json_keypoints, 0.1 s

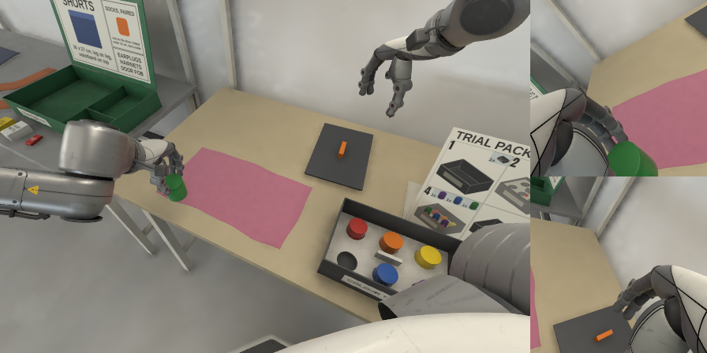R 473 -405 366, -1 0 -100, 100 -9 -1, 67, tips 12 9 134, 26 92 136, 7 93 136, -11 43 71. L 549 56 201, 0 0 -100, -90 44 0, 39, tips 14 -22 134, 26 -78 135, 7 -78 135, -11 -47 60. Base. Head -20 50. Camera 127 -28 657, 60 -22 -77, -34 -94 0
{"right": {"points": [473.3, -404.7, 486.3, 429.0, -400.8, 366.6, 516.1, -408.7, 366.0], "thumb": [11.8, 8.8, 133.8], "index": [25.8, 92.3, 135.7], "middle": [7.1, 92.6, 135.6], "ring": [-10.5, 43.4, 71.4]}, "left": {"points": [548.9, 55.8, 320.9, 522.3, 69.3, 200.9, 575.7, 43.3, 200.8], "thumb": [13.9, -22.3, 134.0], "index": [25.8, -77.8, 135.2], "middle": [6.6, -78.1, 135.3], "ring": [-10.7, -46.9, 60.3]}, "base": [0.0, 0.0, 0.000], "head": [-0.349, 0.874]}

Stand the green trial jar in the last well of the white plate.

{"right": {"points": [473.1, -404.7, 486.3, 428.8, -400.9, 366.6, 516.1, -408.7, 366.1], "thumb": [12.2, 8.6, 133.7], "index": [25.9, 92.4, 135.7], "middle": [7.0, 92.4, 135.6], "ring": [-10.5, 43.3, 71.1]}, "left": {"points": [529.0, 4.2, 322.1, 510.0, 16.4, 202.1, 546.9, -8.8, 202.0], "thumb": [13.9, -50.3, 126.0], "index": [24.0, -63.8, 131.4], "middle": [6.4, -63.6, 130.6], "ring": [-10.7, -46.3, 60.4]}, "head": [-0.347, 0.873]}
